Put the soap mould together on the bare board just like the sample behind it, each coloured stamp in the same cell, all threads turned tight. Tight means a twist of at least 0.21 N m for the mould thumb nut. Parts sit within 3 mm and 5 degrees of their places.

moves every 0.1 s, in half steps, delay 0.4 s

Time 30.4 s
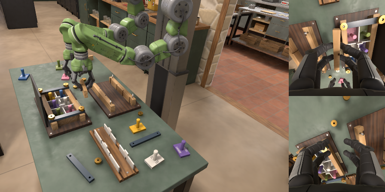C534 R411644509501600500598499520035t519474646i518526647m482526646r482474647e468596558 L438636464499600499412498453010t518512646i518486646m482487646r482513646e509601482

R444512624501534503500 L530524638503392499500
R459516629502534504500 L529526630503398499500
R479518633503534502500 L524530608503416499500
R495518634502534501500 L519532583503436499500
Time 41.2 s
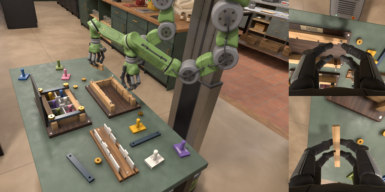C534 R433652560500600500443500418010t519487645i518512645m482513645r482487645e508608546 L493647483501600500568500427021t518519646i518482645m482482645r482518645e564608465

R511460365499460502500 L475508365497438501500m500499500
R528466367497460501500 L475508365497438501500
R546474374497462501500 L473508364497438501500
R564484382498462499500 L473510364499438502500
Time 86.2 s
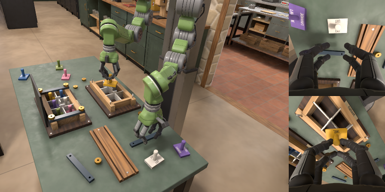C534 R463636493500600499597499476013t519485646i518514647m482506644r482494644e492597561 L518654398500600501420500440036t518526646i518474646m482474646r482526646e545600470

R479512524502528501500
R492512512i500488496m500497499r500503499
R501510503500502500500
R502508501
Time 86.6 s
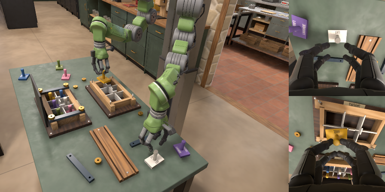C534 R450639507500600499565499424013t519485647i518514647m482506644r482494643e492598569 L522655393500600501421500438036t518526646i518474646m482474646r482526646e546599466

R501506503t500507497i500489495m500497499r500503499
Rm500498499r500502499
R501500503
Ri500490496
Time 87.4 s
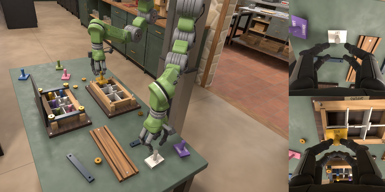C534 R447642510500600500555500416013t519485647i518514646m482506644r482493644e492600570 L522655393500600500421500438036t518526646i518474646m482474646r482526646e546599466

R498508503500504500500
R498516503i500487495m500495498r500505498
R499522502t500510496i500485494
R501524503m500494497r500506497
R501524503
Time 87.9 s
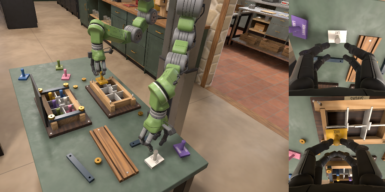C534 R447643510500600500554500416013t519486646i518514646m482506644r482493644e492600570 L522655393500600500421500438036t518526646i518474646m482474646r482526646e546599466

R501520503
R501514503
hold
hold
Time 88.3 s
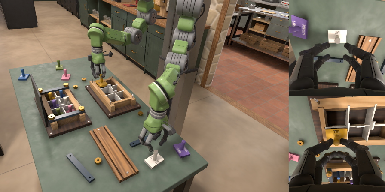C534 R446648510500600500554500416013t519486646i518514646m482506643r482494643e492603570 L522655393500600500421500438036t518526646i518474646m482474646r482526646e546599466

hold
R501506503 L502502497500496500500t500496500i500504500m500504500r500496500
R501514503 L504508493t500494499i500509498m500509498r500491498
R501526503 L503520495499496502500t500499500i500501500m500501500r500498500
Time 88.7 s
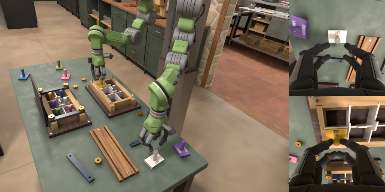C534 R446650510500600500554500416013t519486646i518514646m482506643r482494643e492604570 L522655393500600500421500438036t518526646i518474646m482474646r482526646e546599466

R502534501 L503530499t500497499i500504499m500504499r500496499
R501532503 L502528501t500490497i500513496m500513496r500486496
R501522503t500508497i500488496m500496498r500505498 L501520503t500498500i500502500m500502500r500497500
R501510503t500503499i500496498m500498499r500502499 L501508503498500499500t500492498i500512497m500512497r500487496
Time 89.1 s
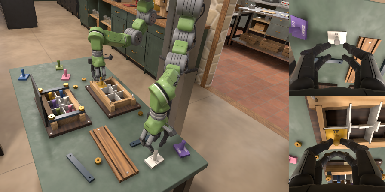C534 R446652510500600500554500416013t519486646i518514646m482506643r482494643e492605570 L522657392500600500423500437027t518522646i518479645m482479645r482521646e545599465

Rt500499500i500501500m500501500r500499500 Lt500505502i500493503m500497503r500503503
Rt500499500i500501500m500501500r500498500 L501498503m500500502r500500502
Rt500498500i500502500m500502500r500498500 Lm500499503r500502503
Rt500498500i500502500m500502500r500498500 Lt500497499i500504499m500503499r500497499
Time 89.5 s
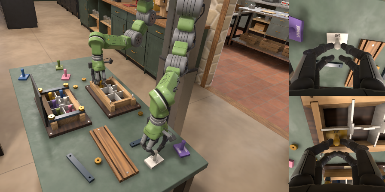C534 R446658510500600500554500416013t519486646i518514647m482506643r482494643e492607571 L522662392499600500423500436017t518517645i518485644m482485644r482514644e546601465

R501498503t500494500i500506500m500508501r500492501 Lt500486495i500521492m500518492r500482492
R501484503t500494500i500506500m500512502r500489502 Lt500496500i500504500m500501500r500500501
R499470504t500499500i500502500m500508502r500492502 Lt500503502i500497502m500497502r500503502
R499460504500498500500t500496500i500505500m500511502r500490502 Lt500493498i500510496m500508497r500492497
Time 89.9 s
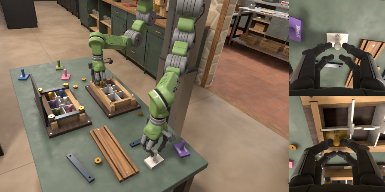C534 R446658510500600500554500416017t519483647i518516647m482508644r482492643e492608571 L522662392500600500423500436025t518521646i518480646m482486646r482513646e546601465

R497456508500496500500t500496500i500505500m500509501r500491501 Lt500482492i500526487m500524487r500476486
R485458519500482500500r500493501 L501490503t500476488i500533481m500531481r500469480
R468466534500466500500 L501480503t500480490i500528485m500525485r500475485
R445476554500444500500 L493472507500502500500t500481491i500526487m500523487r500477487
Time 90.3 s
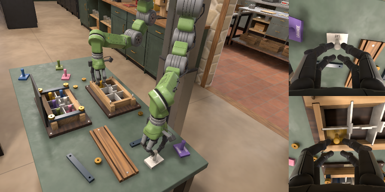C534 R446654510500600500554500416026t519479647i518521647m482517645r482482645e492607571 L522662391500600500423500436017t518518646i518484646m482489645r482510646e546601465

R426480571500424500500r500499500 L482466517500508500500t500482492i500525488m500521488r500478488
R411488587500406500500 L461458534500518500500t500483492i500524488m500520489r500479488
R402494596502396501500 L441456549500528500500t500483493i500523489r500480489
R399498598501392503500 L420452569500538500500t500484493m500519490
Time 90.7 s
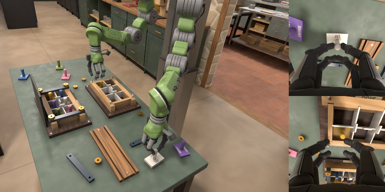C534 R442647514500600500567500426036t519474647i518526647m482526646r482475646e492603571 L522660392500600500423500436011t519515645i518488644m482495643r482505643e546601466

R399502598501392503500e457466507 L407450585500546500500i500522490m500518491r500481490e487494520
R397508600501392503500 L405450600501550498500t500485493i500521490r500482490
R397510600501390503500 L406450608501552498500t500486494m500517491r500483491
R397514600501390503500 L415452614502552501500i500520490
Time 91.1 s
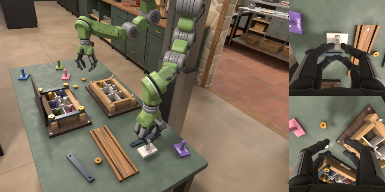C534 R423645532501600499599499483036t519474647i518526647m482526646r482474646e487597573 L513652399500600499415499448011t519515645i518488645m482495643r482505644e544599469

R396514599501392503500 L421454618502552501500i500519491m500516491r500484491
R399516598501392503500 L430458624503552499500t500487494m500515492r500484492
R400516597499392504500 L439462628503552499500
R402518593499396504500 L450470633503550499500t500487495i500518492r500485492
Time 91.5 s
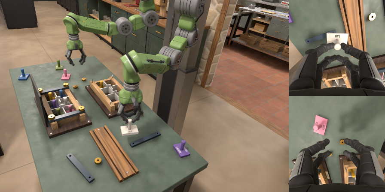C534 R403647551501600499583499556036t519474647i518526647m482526646r482474646e477591575 L494642419500600499402500481011t519515645i518487645m482494644r482505644e540598478

R408516588499402504500e412478528 L460478636503552499500
R425516573499418504500e426486525 L470486639503552499500m500515493
R445514554499438504500 L480494638503552499500
R467512531502462504500 L489504639503552499500
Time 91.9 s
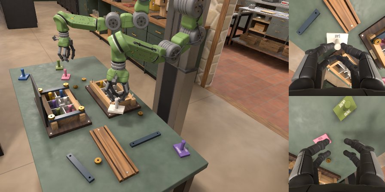C534 R382650571502600499522500598036t519474647i518526647m482526646r482474646e460585579 L480634444500600499401500517011t519515645i518487645m482494644r482505644e539593487

R484508513502482504500 L497510638503552499500t500488495i500516493m500513493r500486493
R497506501 L507518634503550499500t500489495r500487493
R501502498 L513520624503546502500i500515494m500512494r500487494
Re501516498 L516524602503538499500r500488494e516510508
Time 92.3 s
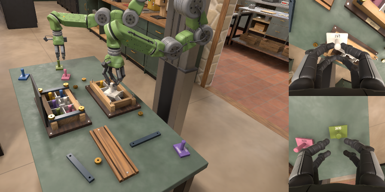C534 R367654585501600499470501595036t519474647i518526647m482526646r482474646e445581584 L474632472500600498414501551011t519515646i518487645m482494644r482505644e543592496

Re500512500 L514524577503528499500e514508507
L511526545503516499500
R501498498 L504522522502508501500
L503520507
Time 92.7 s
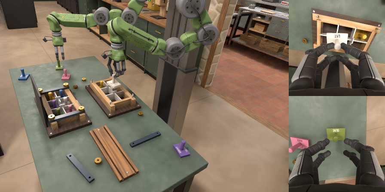C534 R366656586500600500465500594036t519474647i518526647m482526646r482474646e442581585 L474635498499600499436501577012t519515646i518487645m482494644r482505644e548594501

L502516501
L504512501502500501500
L504506501
hold
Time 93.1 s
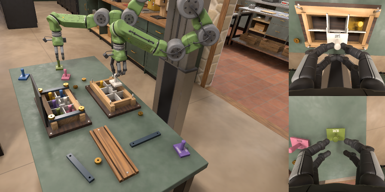C534 R366656586500600500465500594036t519474647i518526647m482526646r482474646e443582585 L476640507500600499444501583012t519515646i518487645m482494644r482505644e550596502

hold
hold
hold
hold
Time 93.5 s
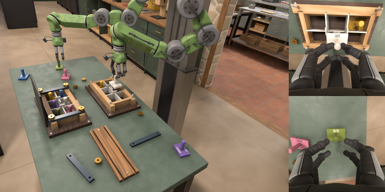C534 R366656586500600500465500594036t519474647i518526647m482526646r482474646e443582585 L476642507500600500444500583012t519515646i518487645m482494644r482505644e551597502

R505496496 L505500496
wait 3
L504502501500496500500
L508506503500494500500
L506514502
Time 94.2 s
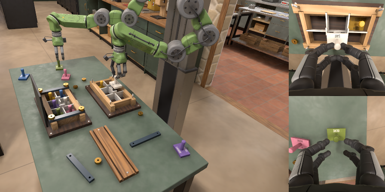C534 R366656585500600500465500594036t519474647i518526647m482526646r482474646e443582585 L476642506500600500444500583012t519515646i518487645m482494644r482505644e551598502

L506520499
L504524498
L503524499
L503520499
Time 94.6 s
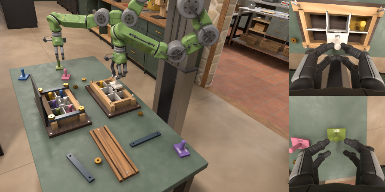C534 R366656585500600500465500594036t519474647i518526647m482526646r482474646e443582585 L476643507500600500442500582012t519515646i518487645m482494644r482505644e552598502

L503514499
hold
hold
hold
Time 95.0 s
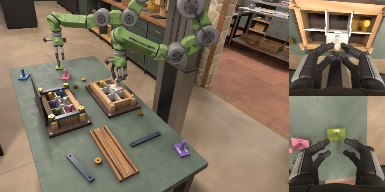C534 R366656585500600500465500594036t519474647i518526647m482526646r482474646e443582585 L477648507500600500442500582012t519515646i518487645m482494644r482505644e552600502

hold
R506504499t500501500i500499500m500499500r500501500 L503506499
R507510497500502500500t500506498i500491498m500492498r500508498 L503514499
R507522497t500502500i500498500m500499500r500502500 L503526499
R504528498t500504499i500495499m500495499r500505499 L503534499
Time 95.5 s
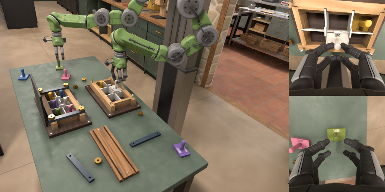C534 R366656585500600500465500594036t519474647i518526647m482526646r482474646e443582585 L477650506500600500442500582012t519515646i518487645m482494644r482505644e552601502

R503526499t500510497i500486495m500486496r500514496 L503532499
R503516499t500503501i500497501m500497501r500503501 L503522499t500492497i500512495m500509496r500491496
R502506501t500506501i500498501m500494501r500502501 L503512499t500497499i500504499m500503499r500497499
R503500499t500495502i500507503m500501503r500499503 Lt500501500i500499500m500499500r500501500
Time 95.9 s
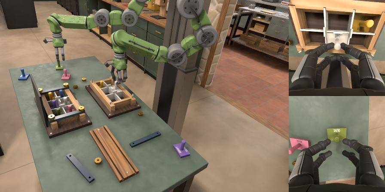C534 R367658585500600500466500594028t519478646i518522646m482522645r482479645e443583584 L477653506500600500442500582012t519515646i518487645m482494644r482505644e553603502

Rm500498501r500503501 Lt500501500i500499500m500499500r500501500
Rm500497500 Lt500502500i500498500m500498500r500502500
R503498499t500509498i500489497m500491497r500508497 Lt500502500i500498500m500498500r500502500
Rt500521493i500474489m500478489r500521489 L503496499t500506500i500494500m500492500r500508500
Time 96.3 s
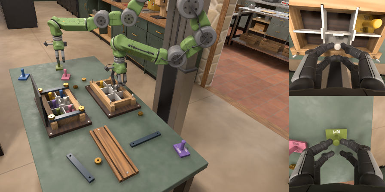C534 R367663585500600500466500594018t519482646i518517646m482516645r482484646e443585584 L476658506500600500442500582012t519515646i518487646m482494644r482506644e553605502

Rt500504500i500496500m500500501r500500501 L503484499t500507500i500493500m500488501r500513501
Rt500501500i500498500m500501501r500500501 L503470499t500502501i500497501m500491502r500509502
Rt500510496i500484494m500490496r500511496 L504460498500498500500t500505501i500494501m500489502r500512502
R503496499t500519491i500472486m500476486r500524486 L502456494500496500500m500492501
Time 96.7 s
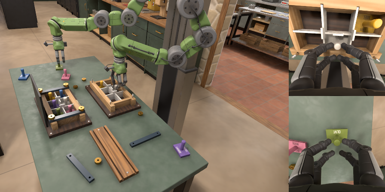C534 R367663585500600500466500594023t519480646i518520646m482512646r482487646e443585584 L476658506500600500442500582017t519518646i518484646m482492645r482508645e553605502

R503484499t500517492i500475487m500479488r500521488 L500456478500488500500t500503500i500495500m500493500r500507500
R504468498i500477489m500482490r500518490 L497462457501476498500m500496500
R510454492500504500500t500515494i500480491m500484492r500516492 L493468428501460498500
R519444482500512500500t500514494i500481492m500485493r500515493 L492474403500446500500
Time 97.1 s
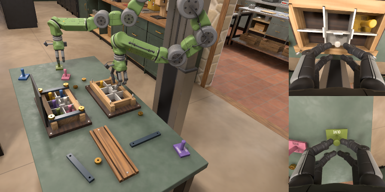C534 R367663585500600500466500594014t519485646i518515646m482507644r482493645e443585584 L477653506500600500442500581028t519523647i518479646m482481646r482519646e553603502

R536438464500528500500t500513494i500482492m500486493r500514493 L497480382500434500500
R557434444501544498500t500512495i500482492m500487494r500513494 L500484370499426502500
R578434422501560498500i500483493m500488494r500512494 L509490364497424501500
R591436407501572498500t500511496i500484494m500489495r500511495 L519494364498424499500
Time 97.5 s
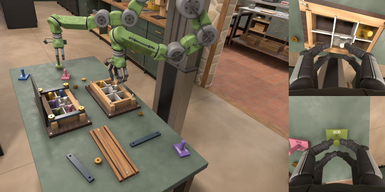C534 R367658585500600500467500594012t519486646i518513645m482505643r482495644e444584584 L475645498500600500429500571036t519526647i518474647m482475646r482526646e551600501

R600444401499578497500i500485494m500490495 L529498366498422499500
R602452397499580497500t500510496m500490496r500510496 L540502368497422501500
R602462397499582497500i500486494m500491496 L553506374497424501500
R600468396499582497500t500509496i500487494m500492496r500509496 L562508378498424499500
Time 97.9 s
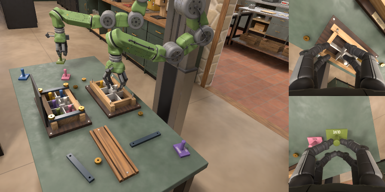C534 R377645574499600500494500600012t519486646i518514646m482505644r482494644e455584580 L475642473500600501404500529036t519526647i518474647m482474646r482526646e546599497

R599476398499582497500t500508497i500488496m500492497r500508497 L574510388498422499500
R600484396498580496500i500489496m500493497r500507497 L586512396498422499500
R602490397499580497500 L598514407497424498500
R602496397499582497500t500507497i500489496m500494497r500506497e535514480 L609516416497424498500e512506486
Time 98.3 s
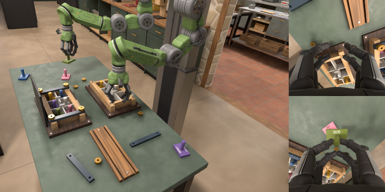C534 R397635554499600500548500588012t519486646i518514646m482505644r482494644e470587575 L482642446500600501403500475036t519526647i518474647m482474646r482526646e542600490

R601500399499582497500i500490496 L617518429498422499500
R601506399499582497500m500495498r500505498e526502479 L621518437498422499500
R599510398498582499500t500506498e524498475 L625520446498424499500e516508491
R601512399498582499500 L628518456498424499500
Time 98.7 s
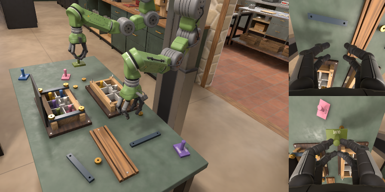C534 R416631533499600500587501549013t519486646i518514646m482506644r482494645e481590571 L499645425500600501430501428036t519526647i518474647m482474646r482526646e544602483

R601514399498580499500t500507497r500506497 L623518467498428499500
R599516398497580498500e511516455 L616518474499432497500
R594518402497578498500 L593518483499446497500
R589520410498574499500 L570516489499460497500
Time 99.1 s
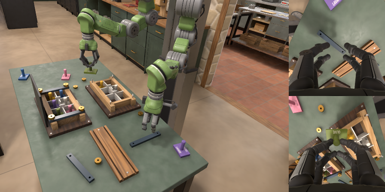C534 R436632512499600501600501493013t519485646i518514646m482506644r482494645e487591566 L523649411499600501477501403036t519526647i518474647m482474646r482526646e549603481

R575520427498560499500 L541512496498476499500
R558518445498546499500m500494497r500506497 L519510501
R535516468498528499500 L505506503498498499500
R516514487496514499500i500489496
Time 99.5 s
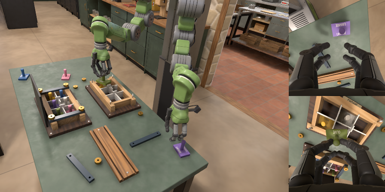C534 R456635491500600501581501442013t519485646i518514646m482506645r482494645e489595557 L546653405499600501524501403036t519526647i518474647m482474646r482526646e555606479

R504514498t500508497m500493497r500507497 L499500504
R501512503498502499500
R501506503
R502504501
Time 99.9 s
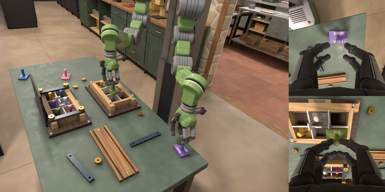C534 R468639479500600501557501418013t519485646i518514646m482506644r482494644e491598549 L551655403499600500534500406036t519526647i518474647m482474646r482526646e556607479

R502500501
hold
hold
hold
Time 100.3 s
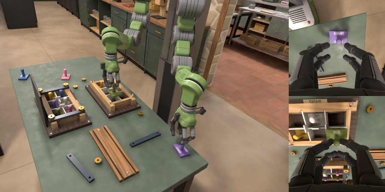C534 R469642478500600500555500417013t519485646i518514646m482506644r482494644e491600549 L551655404500600500534500406036t519526647i518474647m482474646r482526646e556607479

hold
hold
R498500506 L499496504
L498496506
hold
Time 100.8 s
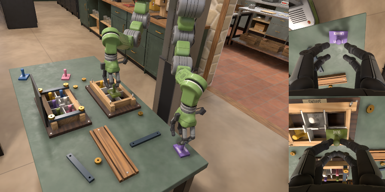C534 R469642478500600500555500417013t519485646i518514646m482506644r482494644e491600549 L551655404500600500534500406036t519526647i518474647m482474646r482526646e556607479

R499498504
hold
hold
R500502500
R499506497
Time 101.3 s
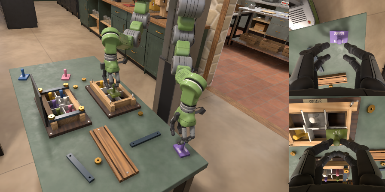C534 R469642478500600500555500417013t519485646i518514646m482506644r482494644e491601549 L551655404500600500534500406036t519526647i518474647m482474646r482526646e556607480

R499514497499500502500
R500520500
R501526503
R502526504
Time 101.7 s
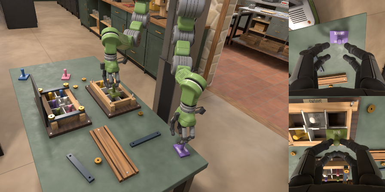C534 R468642479500600500555500417013t519485646i518514646m482506644r482494644e491601549 L551655404500600500534500406036t519526647i518474647m482474646r482526646e556607480

R502520504
R501512503
R501506503
hold
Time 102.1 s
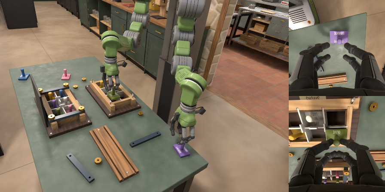C534 R468646478500600500555500417013t519485646i518514646m482506644r482494644e491603549 L551655404500600500534500406036t519526647i518474647m482474646r482526646e556607480

hold
R501506503 L504502498501498498500t500496500i500504500m500504500r500496500
R501514503 L509506494499496497500t500494498i500507498m500507498r500493498
R501528503 L509518494498496499500t500498500i500502500m500501500r500498500
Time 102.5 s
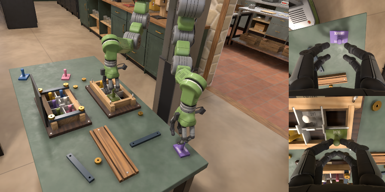C534 R468650478500600500555500417013t519485646i518514646m482506644r482494644e491604550 L551655404500600500534500406036t519526647i518474647m482474646r482526646e556607480

R501534503 L507530497t500496499i500505499m500504499r500496499
R501532503 L503530499t500491498i500512497m500512497r500488497
R501520503t500506498i501492497m500495498r500505498 L502522501t500497501i500503501m500503501r500497501
R501510503500498500500t500502499i500497499m500498499r500502499 L501510503t500498501i500502501m500502501r500498501
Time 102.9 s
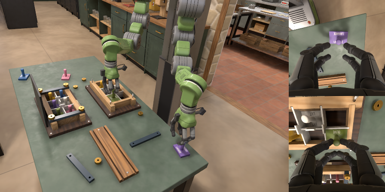C534 R468651478500600500555500417013t519485646i518514646m482506644r482494644e491605550 L552656403500600500535500407030t519523646i518477646m482477646r482523646e556607479

Rt500499500i500501500m500501500r500499500 L499504504500498500500t500504501i500495502m500500502r500500502
Rt500499500i500501500m500501500r500499500 L501498503t500502500m500503501r500497501
Rt500498500i500502500m500502500r500498500 L501498503500500500500t500502500
Rt500497500i500502500m500503500r500498500 Lt500494499i500508498m500506498r500494498
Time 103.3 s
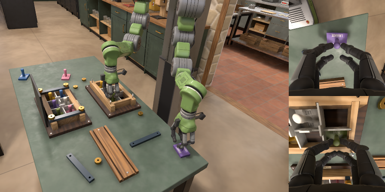C534 R468658478500600500555500417013t519485646i518514646m482506644r482494645e492607551 L552662402500600500536500407015t519516645i518485645m482485644r482515644e556609479

R501496503t500494500i500506500m500508500r500492500 Lt500484494i500523490m500519490r500480490
R501484503t500494500i500507500m500513501r500488501 Lt500496500i500504500m500501500r500499500
R499470504t500499500i500502500m500509501r500492501 Lt500499500i500502500m500501501r500499501
R499460504t500496500i500505500m500511501r500489501 Lt500489496i500515494m500511496r500489496
